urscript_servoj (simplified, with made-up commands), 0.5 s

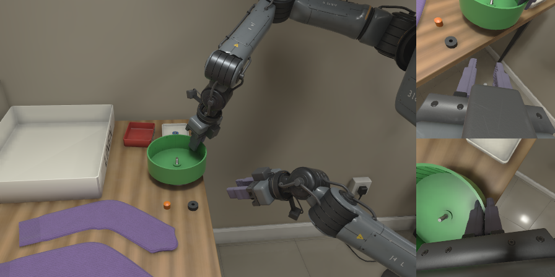R joints 103 31 -125 89 -69 -7 20, 572 -287 58, 21 -27 -94, -79 -61 0, 7. L joints 14 12 -37 109 -32 -49 34, 493 -81 55, 55 -62 -56, -74 -67 0, 32. Torso joints 308. Base. Camera 716 547 649, -18 -81 -56, -98 18 5
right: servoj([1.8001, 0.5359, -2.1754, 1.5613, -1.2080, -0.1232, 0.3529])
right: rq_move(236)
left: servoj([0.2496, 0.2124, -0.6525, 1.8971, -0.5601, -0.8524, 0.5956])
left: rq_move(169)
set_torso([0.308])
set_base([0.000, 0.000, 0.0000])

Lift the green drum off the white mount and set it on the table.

right: servoj([1.8905, 0.4814, -2.1355, 1.5879, -1.2545, -0.0440, 0.2931])
right: rq_move(254)
left: servoj([0.2491, 0.2143, -0.6496, 1.8985, -0.5646, -0.8517, 0.5983])
set_base([0.000, 0.000, -0.0004])
